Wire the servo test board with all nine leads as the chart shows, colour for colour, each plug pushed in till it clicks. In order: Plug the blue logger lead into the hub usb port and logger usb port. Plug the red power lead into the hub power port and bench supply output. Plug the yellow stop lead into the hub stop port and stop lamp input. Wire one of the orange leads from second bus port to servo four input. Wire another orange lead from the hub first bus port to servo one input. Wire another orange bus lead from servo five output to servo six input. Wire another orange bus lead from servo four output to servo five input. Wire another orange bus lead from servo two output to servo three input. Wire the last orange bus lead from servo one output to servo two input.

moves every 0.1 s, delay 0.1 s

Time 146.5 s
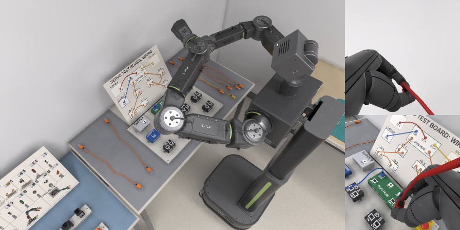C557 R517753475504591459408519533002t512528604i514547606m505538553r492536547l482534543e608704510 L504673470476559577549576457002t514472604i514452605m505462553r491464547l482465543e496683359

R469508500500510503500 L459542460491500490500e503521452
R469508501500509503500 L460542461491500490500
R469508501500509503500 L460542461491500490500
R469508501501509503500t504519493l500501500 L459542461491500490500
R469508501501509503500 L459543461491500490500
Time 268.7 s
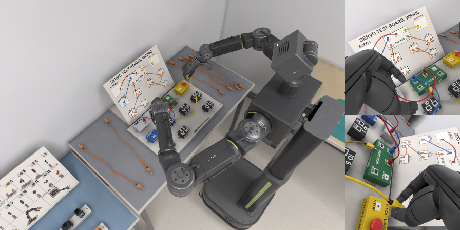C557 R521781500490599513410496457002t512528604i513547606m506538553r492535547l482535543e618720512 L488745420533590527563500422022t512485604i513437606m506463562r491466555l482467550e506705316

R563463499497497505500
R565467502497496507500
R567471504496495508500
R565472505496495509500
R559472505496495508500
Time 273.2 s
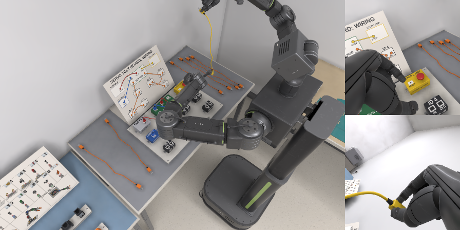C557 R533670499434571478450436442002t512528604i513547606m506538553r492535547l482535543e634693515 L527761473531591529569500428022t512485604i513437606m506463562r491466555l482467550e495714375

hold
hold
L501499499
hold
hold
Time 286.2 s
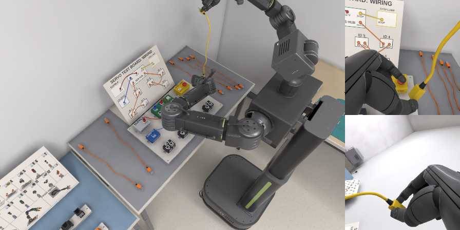C557 R533670500434571478450436442002t512527604i513547606m506538553r492536547l482535543e634693515 L537766483537569562590490458020t513483604i513439606m506464562r492466555l482467550e499717387

L491491480492504507500e494477490
L493491483488505511500e497471499
L494491486486506514500e499468506
L496491487484506515500e503468510
L497492489485506514500e504471511
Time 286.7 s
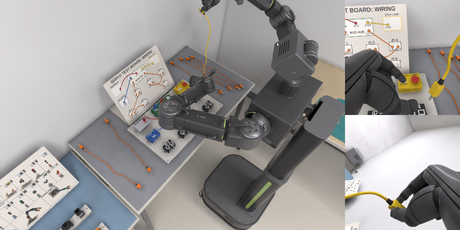C557 R533670499434571478450436442002t513528604i513547606m506538553r492536547l482535543e634693515 L533763475531581550588495453020t513483604i513439606m506464562r492466555l482467550e496709384

L498494491487505511500
L499495493491504508500
hold
L499498497497501503500
L500499498
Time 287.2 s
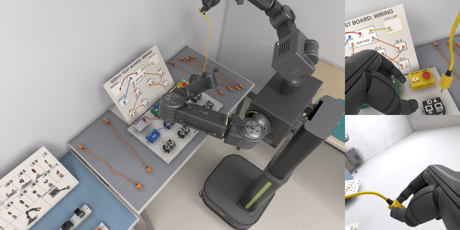C557 R533670500434571478450436442002t513527604i513547606m506538553r492536547l482535543e634693515 L532761472522590537586500449020t513483604i513439606m506464562r492466555l482467550e498700387

hold
hold
hold
L502501502498499498500
L505502506496497497500
L510504512492494495500
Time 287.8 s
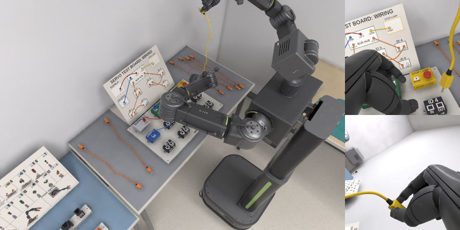C557 R533670499434571478450436442002t513527604i513547606m506538553r492536547l482535543e634693515 L532761472522591535586499449020t513483604i513439606m506464562r492466555l482467550e498699388

L515506517489491493500e515498532
L518506521488491492500e521493539
L518505523489491493500e523488538
L516502524492494495500e523490535
L513501522
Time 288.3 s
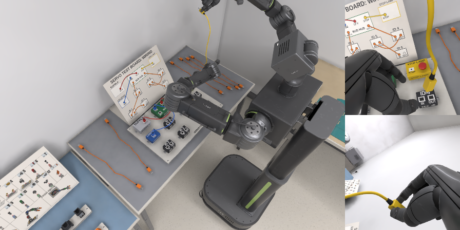C557 R533670500434571478450436442002t513527604i513547606m506538553r492536547l482535543e634693515 L537764479527593525590485459020t513483604i513439606m506464562r492466555l482467550e504698399

L510499517
L506499512
L504499506
hold
hold
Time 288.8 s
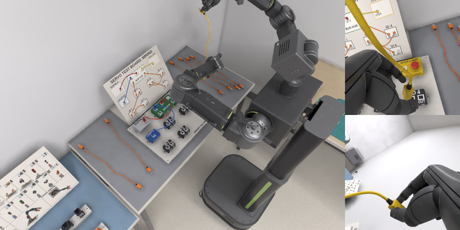C557 R533670500434571478450436442002t513527605i513547606m506538553r492536547l482535543e634693515 L541764486528593522591481462020t513483604i513439606m506464562r492466555l482467550e510697407

hold
hold
Lt500495500i500507499
hold
Lt499495500i500506500
Lt499496500i500504500
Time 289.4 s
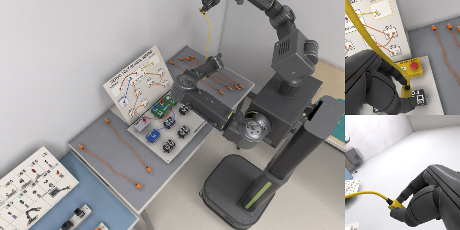C557 R533670500434571478450436442002t513527605i513547606m506538553r492536547l482535543e634693515 L541764487528593522591482462013t513479604i513444605m506464562r492466555l482467550e510697407

Lt499496500i500504500
Lt500496500i500505500
Lt500496500i500505500
Lt500496500i500505500
Li500504500
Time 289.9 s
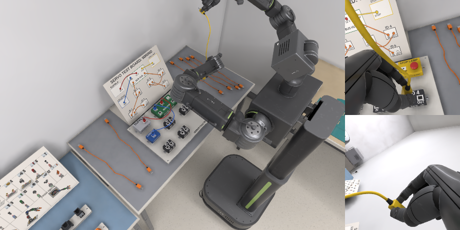C557 R533670500434571478450436442002t513527605i513547606m506538553r492536547l482535543e634693515 L541764487528593522591482462005t512474605i513450606m506464562r492466555l482467550e510697407

Lt501493498i501507497
Lt502486495i503514494m500500498r500500498l500500498
Lt503481492i504519491m500500497l501500498
Lt502481493i503518492r500500498
Li503518492m500500497r500500498l501500498
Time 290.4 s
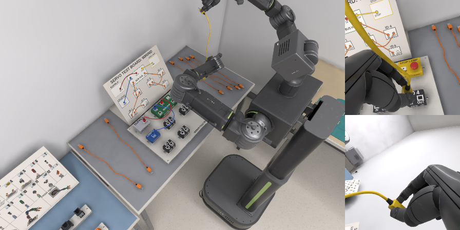C557 R533670500434571478450436442002t513527605i513547606m506538553r492536547l482535543e634693515 L541764487528593522591482462002t513472604i513452605m506463560r492466553l482467548e510697407

Lr500500498
Li501519492m500500497r499500498l500500498
hold
Lt506482493m500500497r500500498l500500498
hold
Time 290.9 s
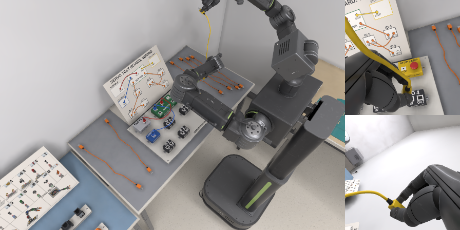C557 R533670500434571478450436442002t513527605i513547606m506538553r492536547l482535543e634693515 L541764487528593522591482462001t510471604i516453606m506463556r491466551l482467546e510697407

Lt508482493m500500498r500499498l500499498
hold
hold
Li501519491m500499499r500499499l500499499
R501500499 L498498498
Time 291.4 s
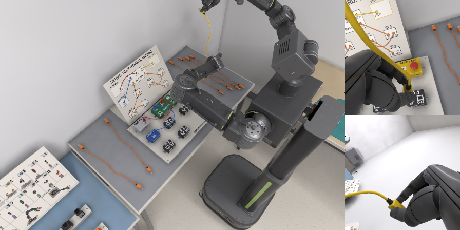C557 R533670500434571478450436442002t513527605i513547606m506538553r492536547l482535543e634693515 L541764487528593522591482462001t513471604i516452606m506463553r492465548l482466544e510697407

R504503503501500499500 L493494496
R508509508502500497500 L485488492501500501500
R514517517503500495500 L473478486502500502500
R519525525504499493500 L463470480502501503500e482481467
R524531531505499491500 L454463475503501504500t499482493i503518492r500499499e480477458
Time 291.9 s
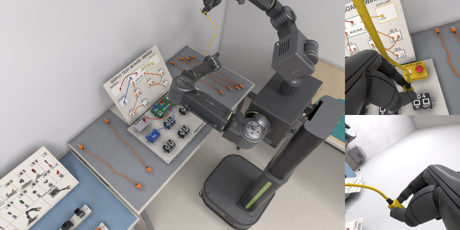C557 R536674504436574479448438441002t513528605i513547606m506538553r492536547l482535543e635694515 L536760484527593523591483462002t517472604i513452605m506462553r492465548l482465543e507695404

R525535533505499490500 L450459473503502504500
R523539529506498489500 L448457472503502504500
R518543523506498489500e511507500 L448456473503502505500i500519491
R511549512506498489500 L452453475505502507500
R506554504506499489500 L460450478506503509500t506482493
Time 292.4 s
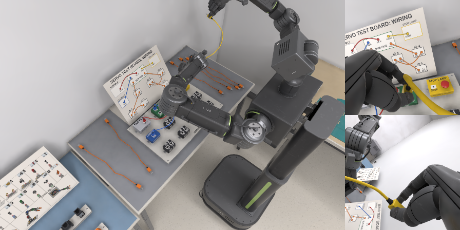C557 R545689516447583484442450436002t513528605i513547606m506538553r492536547l482535543e641698516 L515744474522594527591490459002t512472604i515452606m506462553r492464547l482465543e499687385

R502558498506499489500 L470445482509504512500e498480462
R500558495506499490500 L479440486511505515500
R498559493506498490500 L486437489513506518500
R496557490505498490500e496510500 L489435490514507519500t500481493i503517492
R491552484505498490500e490508501 L490434491515507519500
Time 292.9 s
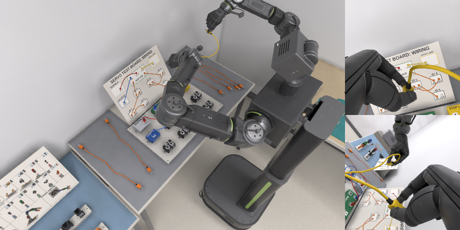C557 R546713516460591490437464431002t513528605i513547606m506538553r492536547l482535543e643703516 L504721469507592539587514453002t516472604i513453605m506462553r492464547l482465543e498679369

R484545476506499490500 L491435491515507519500
R477537467506499489500 L493435492515507519500i499519491e505488476
R472531459506499489500 L496437495515507520500e505489481
R469527455506499490500 L504439502515507520500t506482493i499519491e505489490
R468526453506498490500 L513442509515507520500e505489500
